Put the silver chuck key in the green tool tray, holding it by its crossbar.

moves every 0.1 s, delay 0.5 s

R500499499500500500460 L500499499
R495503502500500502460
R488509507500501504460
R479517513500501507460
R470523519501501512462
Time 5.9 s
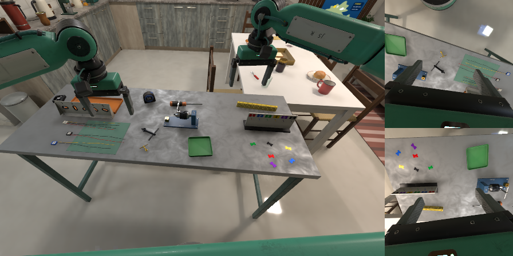C548 R548581376500600501400500493110e619539315 L435587342499600500400499494110e360545290

R466526521501502515500
R465526521500503517500
R465525520500503518500
R466524520501503518500
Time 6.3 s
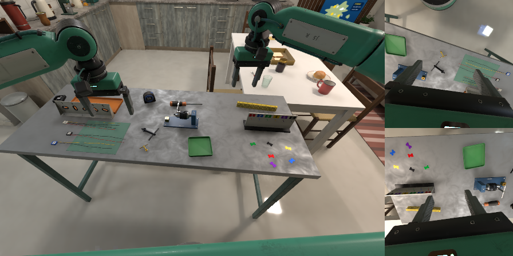C548 R544584379496600500400496494056e617540316 L435587342499600500400499494110e360545290

R468523519501503517500
R468522518501503518500
R467522518501503518500
R467522519501502518500
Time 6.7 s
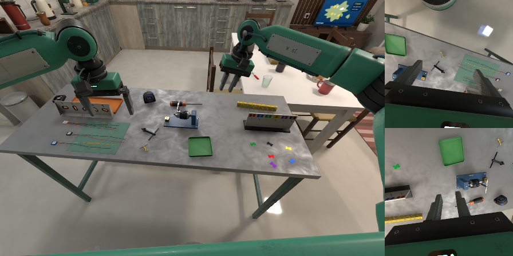C548 R529596388473596500404473498028e611550321 L435587342499600500400499494110e360545290

R466523519501503518500
R464525520501503518500
R464524518501503516500
R466523516501502514500
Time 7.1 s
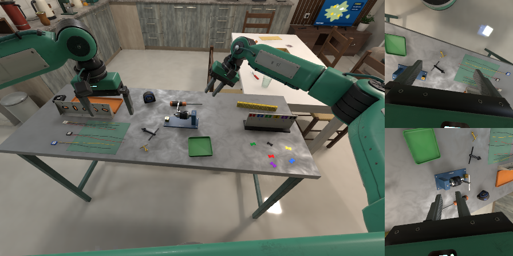C548 R515606397449586502414449501028e605562324 L435587342499600500400499494110e360545289

R472518511501502510500
R480513506501502506500
R490507502
R497502500
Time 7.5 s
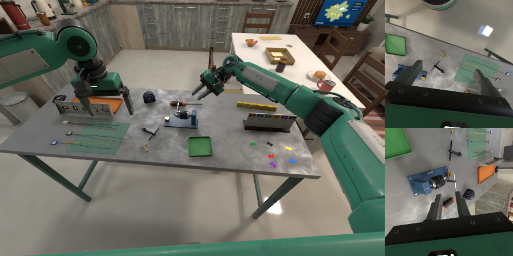C548 R499617406429570504430428504028e595577326 L435587342499600500400499494110e360545289

hold
hold
hold
hold
